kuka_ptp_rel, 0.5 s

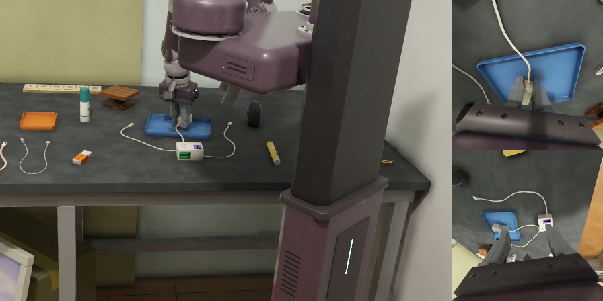R joints -17 14 68 116 1 -36 -33, 274 -126 162, 30 8 -95, -73 66 -17, 72. L joints -37 75 31 44 24 19 -55, 449 -141 30, 9 -23 -97, 94 34 0, 21. Torso joints 878. Base. Camera -712 1005 630, 60 -70 -38, -73 -68 9

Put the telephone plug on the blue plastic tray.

L: PTP_REL {A1 0.04, A2 1.68, A3 -0.74, A4 -1.11, A5 -0.19, A6 0.17, A7 0.16}
L: GRIP(0.0)
